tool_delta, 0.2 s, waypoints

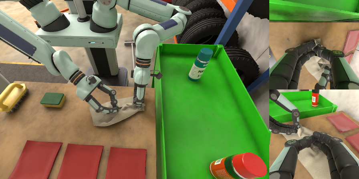R -99 495 273, 71 57 -40, -49 0 -87, 0, tips 0 -5 174, 15 5 177, -15 5 177. L 9 520 317, -10 90 -43, -2 -43 -90, 0, tips 0 10 176, 15 -7 177, -15 -6 178. Camera 1345, -2 80 60, 100 2 0

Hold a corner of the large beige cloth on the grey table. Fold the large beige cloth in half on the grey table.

R499498512500500500500t500498500i500502500m500502500 L500500501500500500500t500472484i500521489m500522489
